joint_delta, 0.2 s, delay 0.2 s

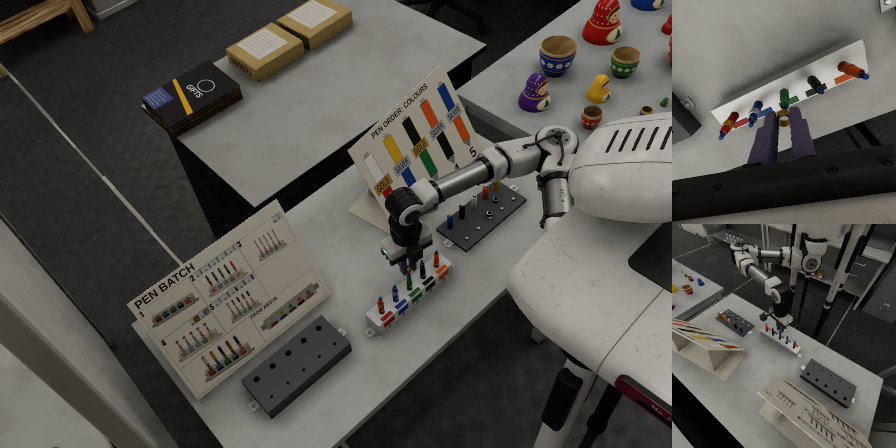R joints 57 92 -87 132 -86 91 -92, 592 55 140, 0 0 -100, -23 -97 0, 15. Torso joints 659. Base. Camera -41 640 1362, 54 -35 -77, -66 -74 -13

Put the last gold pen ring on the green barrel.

R501493483502484492500486 B500500500
